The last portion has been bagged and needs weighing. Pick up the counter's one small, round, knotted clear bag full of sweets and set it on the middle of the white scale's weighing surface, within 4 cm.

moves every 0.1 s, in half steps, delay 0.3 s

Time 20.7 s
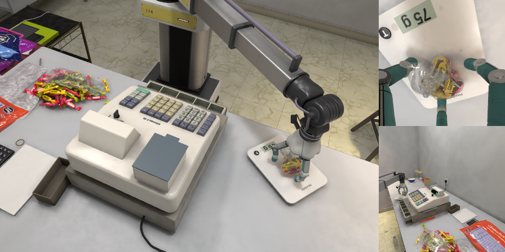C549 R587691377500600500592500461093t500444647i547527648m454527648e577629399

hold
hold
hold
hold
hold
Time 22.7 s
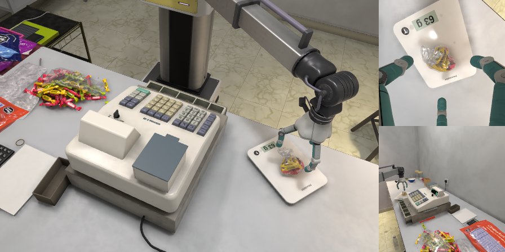C549 R587671376500600500592500461104t500440646i552530646m448530647e577611399

hold
hold
hold
hold
hold
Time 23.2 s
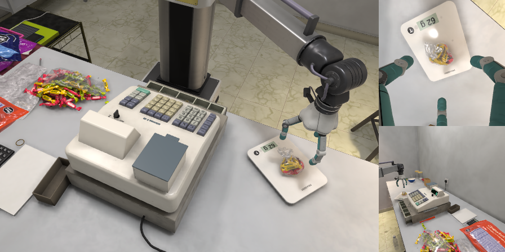C549 R588663376500600500592500461104t500440646i552530646m448530647e577602399

hold
hold
hold
hold
hold
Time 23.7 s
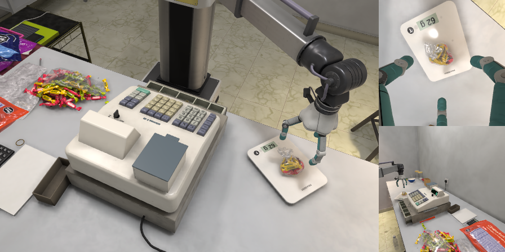C549 R588664376500600500592500461104t500440646i552530646m448530647e577602399

hold
hold
hold
hold
hold
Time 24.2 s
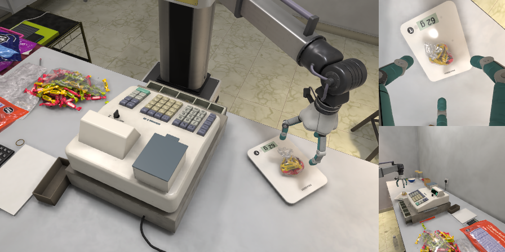C549 R588664376500600500592500461104t500440646i552530646m448530647e577602399

done
